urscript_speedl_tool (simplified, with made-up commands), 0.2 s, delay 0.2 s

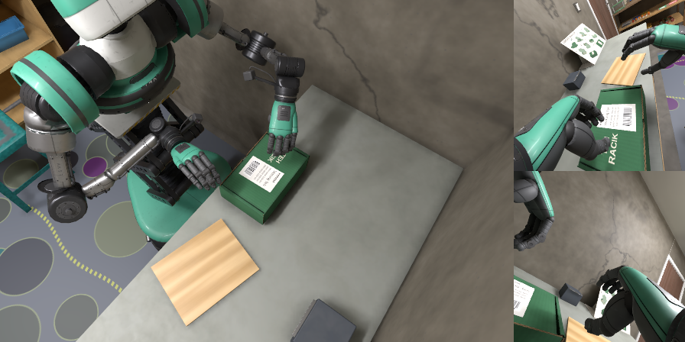R -114 807 405, 55 53 -65, 33 -85 -41, 62, tips 15 8 125, 21 85 126, 4 85 126, -13 85 121, -27 88 109. L 51 801 523, -11 99 -5, 3 6 100, 30, tips 15 -24 124, 21 -70 126, 4 -70 126, -13 -70 122, -27 -72 109. Base. Camera 1755, 1 88 48, 100 -1 0

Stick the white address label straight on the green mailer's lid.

right: speedl(in_tool([0.000, 0.000, 0.000, 0.00, 0.00, 0.00]), a=5)
right: rq_move(90)
right: set_thumb([0.000, 0.000, 0.000])
right: set_index([0.000, 0.000, 0.000])
right: set_middle([0.000, 0.000, 0.000])
right: set_ring([0.000, 0.000, 0.000])
right: set_little([0.000, 0.000, 0.000])
left: speedl(in_tool([-0.054, 0.025, -0.048, 0.10, 0.15, -0.19]), a=5)
left: rq_move(141)
left: set_thumb([0.000, 0.008, 0.000])
left: set_index([0.000, -0.007, 0.000])
left: set_middle([0.000, -0.007, 0.000])
left: set_ring([0.000, -0.012, 0.000])
left: set_little([0.000, -0.015, 0.000])
set_base([0.000, 0.000, 0.00])
